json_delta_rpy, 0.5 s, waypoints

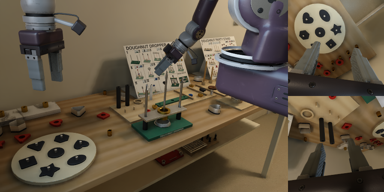R 553 -12 215, 39 49 -78, -77 64 1, 44. L 404 479 297, 1 1 -100, -64 77 0, 61. Base. Camera -150 608 480, 73 -57 -38, -60 -80 3

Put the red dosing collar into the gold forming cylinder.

{"right": {"position": {"x": -3.5, "y": -0.3, "z": -134.0}, "rotation": {"roll": 0.6, "pitch": -1.0, "yaw": 7.5}, "grip": 0.51}, "left": {"position": {"x": 1.5, "y": 0.6, "z": -0.8}}, "base": {"forward": 0.1, "left": 0.0, "turn_left": 0.0}}
